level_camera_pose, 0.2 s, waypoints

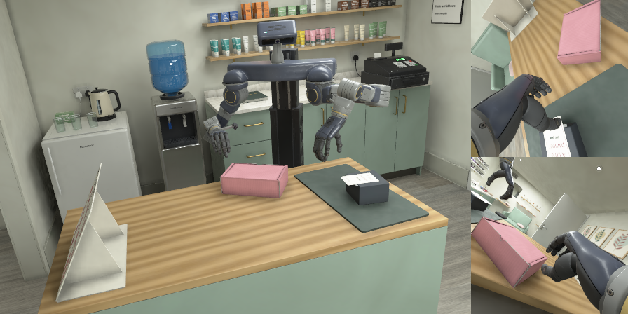R -88 578 1580, 16 71 -68, 17 -70 -69, 30, tips 16 31 124, 21 76 125, 4 76 125, -13 58 121, -28 56 109. L 301 523 1341, 18 98 3, 93 -18 33, 63, tips 15 -8 124, 21 -86 125, 4 -86 125, -13 -87 121, -28 -89 109. Base. Camera 1555, -3 35 93, 100 8 0
R478644645516571432517430431030t500500500i500500500m500500500r500500500l500500500 L575631585518598503593482533063t500500500i500500500m500500500r500500500l500500500 B500500500

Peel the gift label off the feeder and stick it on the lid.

R478643646505571430505430429027t499503500r500496500l500497500 L584631577524597503595476520063l499498499
